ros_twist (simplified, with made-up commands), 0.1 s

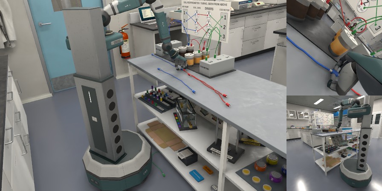R 464 -359 796, -4 -6 -100, 79 -61 1, 3, tips 18 33 106, 18 59 107, 6 44 67. Base. Camera -1040 -1136 1437, 71 55 -44, 58 -81 -8

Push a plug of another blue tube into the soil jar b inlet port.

twist: {linear: {x: -0.002, y: -0.009, z: 0.004}, angular: {x: -0.48, y: 0.28, z: 0.71}}
gripper: {position: 0.001}
thumb: {thumb_x: 0.000, thumb_y: 0.000, thumb_z: 0.000}
index: {index_x: 0.000, index_y: 0.000, index_z: 0.000}
middle: {middle_x: 0.000, middle_y: 0.000, middle_z: 0.000}
cmd_vel: {linear: {x: 0.000, y: 0.000}, angular: {z: 0.00}}
